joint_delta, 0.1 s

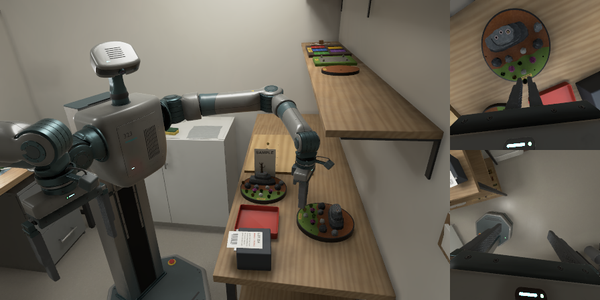R joints -8 120 20 118 -59 85 -147, 433 -444 321, 0 0 -100, 0 -100 0, 128. L joints 94 38 -104 88 94 -80 53, 671 255 78, -1 0 -100, 9 -100 0, 15. Torso joints 715. Base. Camera 975 -660 780, -52 73 -44, 83 55 -6

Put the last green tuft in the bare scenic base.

R501500500500501500500500 L477457502461489517506498 B500500500
